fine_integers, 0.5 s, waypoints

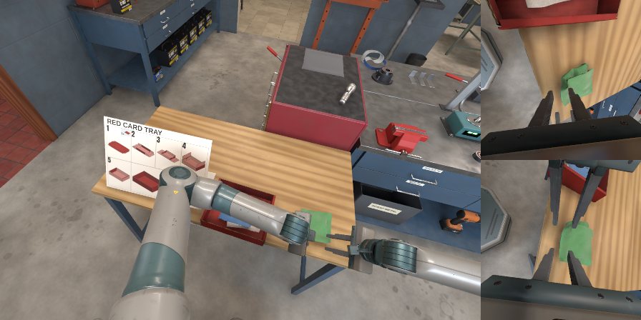R 541 -122 856, 33 34 -88, 93 5 37, 34. L 536 -34 854, 35 -37 -86, 93 4 37, 39. Base. Camera 167 178 1650, 62 12 -78, 29 -95 8
54073,-12219,85553,20137,22628,7662,3432,53584,-3397,85426,18671,18134,-56,3865,0,0,0

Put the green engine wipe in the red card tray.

55340,-18938,88773,21423,23333,7040,4126,54919,-4958,87334,20027,20414,850,5048,-11,1,2
